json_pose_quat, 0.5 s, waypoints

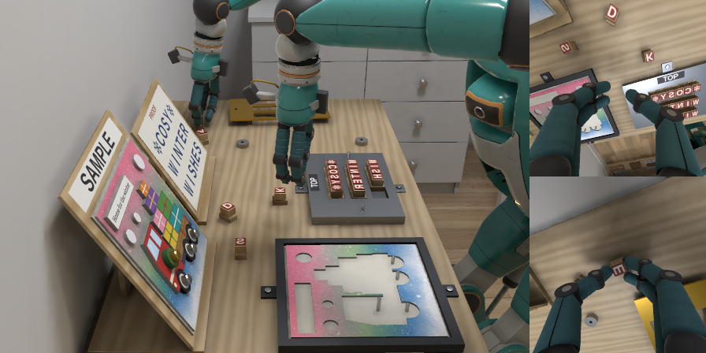R 658 -250 879, 14 -3 -99, -45 -89 -4, 15, tips 0 -16 145, 12 17 147, -12 16 146. L 551 160 955, 0 -1 -100, -52 -86 1, 21, tips 0 20 146, 12 -18 146, -12 -19 147. Base. Camera 759 965 1408, -17 -86 -49, -98 20 -1
{"right": {"position": [0.658, -0.250, 0.879], "rotation": [0.002, -0.970, 0.233, -0.072], "gripper": 0.015, "thumb": [0.000, -0.016, 0.145], "index": [0.012, 0.017, 0.147], "middle": [-0.012, 0.016, 0.146]}, "left": {"position": [0.551, 0.160, 0.955], "rotation": [0.005, 0.963, -0.268, 0.003], "gripper": 0.021, "thumb": [0.000, 0.020, 0.146], "index": [0.012, -0.018, 0.146], "middle": [-0.012, -0.019, 0.147]}, "base": [0.000, 0.000, 0.000]}

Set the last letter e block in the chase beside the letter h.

{"right": {"position": [0.642, -0.227, 0.939], "rotation": [-0.010, -0.990, 0.122, -0.074], "gripper": 0.000, "thumb": [0.000, -0.011, 0.144], "index": [0.012, 0.014, 0.146], "middle": [-0.012, 0.014, 0.145]}, "left": {"position": [0.552, 0.159, 0.955], "gripper": 0.020, "thumb": [0.000, 0.019, 0.146], "index": [0.012, -0.017, 0.146]}}
